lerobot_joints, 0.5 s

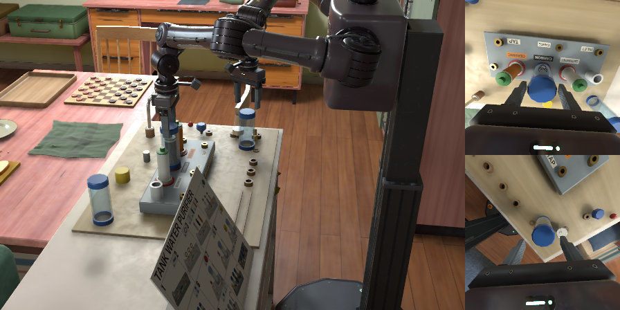R joints 113 47 -120 125 -71 6 105, 383 -183 180, 0 0 -100, 86 -51 0, 71. L joints 101 5 -115 59 -75 21 145, 592 51 183, 0 0 -100, -1 100 0, 65. Torso joints 837. Base. Camera 179 1505 922, 13 -86 -49, -99 -15 0
{"right_j1.pos": 113.2, "right_j2.pos": 47.5, "right_j3.pos": -119.6, "right_j4.pos": 125.5, "right_j5.pos": -71.1, "right_j6.pos": 5.7, "right_j7.pos": 105.4, "right_grip.pos": 65, "left_j1.pos": 100.8, "left_j2.pos": 5.2, "left_j3.pos": -114.5, "left_j4.pos": 59.0, "left_j5.pos": -74.8, "left_j6.pos": 21.0, "left_j7.pos": 144.8, "left_grip.pos": 59, "t1.pos": 837.0, "forward.pos": 0.0, "left.pos": 0.0, "turn_left.pos": 0.0}

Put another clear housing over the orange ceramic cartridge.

{"right_j1.pos": 113.2, "right_j2.pos": 47.5, "right_j3.pos": -119.6, "right_j4.pos": 125.5, "right_j5.pos": -71.1, "right_j6.pos": 5.7, "right_j7.pos": 105.5, "right_grip.pos": 65, "left_j1.pos": 100.6, "left_j2.pos": 5.2, "left_j3.pos": -114.3, "left_j4.pos": 58.8, "left_j5.pos": -74.9, "left_j6.pos": 21.0, "left_j7.pos": 145.1, "left_grip.pos": 50, "t1.pos": 837.1, "forward.pos": 0.0, "left.pos": 0.0, "turn_left.pos": 0.0}
